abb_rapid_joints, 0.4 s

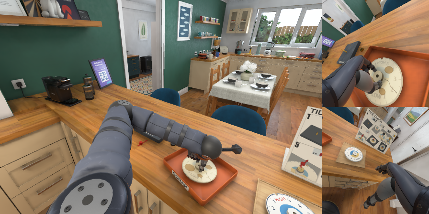R joints 116 29 -82 135 85 -98 105, 369 -50 243, 0 0 -100, 100 0 0, 96, tips 15 -12 123, 21 106 124, 4 106 125, -13 107 122, -28 104 102. L joints 91 71 -106 120 48 -92 114, 467 401 32, 0 1 -100, -48 -88 0, 18, tips 16 -23 124, 15 -68 125, 7 -45 63, -10 -43 56, -22 -42 51. Torso joints 740. Camera 96 81 547, 44 78 -45, 87 -49 0
T_ROB_R: MoveAbsJ [116.1,28.9,-82.2,134.6,84.9,-98.5,104.7], vmax, fine, tool0;
T_ROB_R: g_MoveTo 96.0;
T_ROB_R: Set_thumb [15.0,-12.0,123.1];
T_ROB_R: Set_index [21.1,105.7,124.2];
T_ROB_R: Set_middle [4.0,106.3,125.3];
T_ROB_R: Set_ring [-12.5,106.7,121.6];
T_ROB_R: Set_little [-28.1,104.4,102.2];
T_ROB_L: MoveAbsJ [90.5,71.5,-105.7,120.1,48.0,-91.7,114.2], vmax, fine, tool0;
T_ROB_L: g_MoveTo 18.0;
T_ROB_L: Set_thumb [16.2,-23.4,123.9];
T_ROB_L: Set_index [14.9,-67.9,125.1];
T_ROB_L: Set_middle [6.7,-44.8,62.8];
T_ROB_L: Set_ring [-10.0,-43.2,55.5];
T_ROB_L: Set_little [-22.1,-42.1,51.0];
Set_torso [739.7];

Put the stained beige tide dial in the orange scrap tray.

T_ROB_L: MoveAbsJ [89.3,71.4,-106.1,120.0,46.8,-90.8,115.1], vmax, fine, tool0;
T_ROB_L: g_MoveTo 2.9;
T_ROB_L: Set_thumb [15.2,-34.4,121.9];
T_ROB_L: Set_index [16.6,-56.2,122.2];
T_ROB_L: Set_middle [6.7,-44.9,62.7];
T_ROB_L: Set_ring [-10.1,-42.9,55.5];
T_ROB_L: Set_little [-21.4,-41.3,50.7];
